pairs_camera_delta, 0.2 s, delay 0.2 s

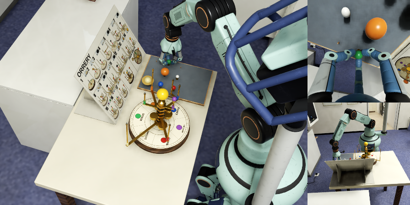R 71 -194 1641, -5 57 82, -94 -31 17, 18, tips 0 -18 145, 14 8 145, -15 8 145. Base. Camera 1265, 4 -57 -82

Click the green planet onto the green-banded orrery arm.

position x=+0 y=-5 z=-7 grip=-16 thumb thumb_x=+0 thumb_y=+11 thumb_z=-5 index index_x=-15 index_y=-8 index_z=-9 middle middle_x=+15 middle_y=-8 middle_z=-9
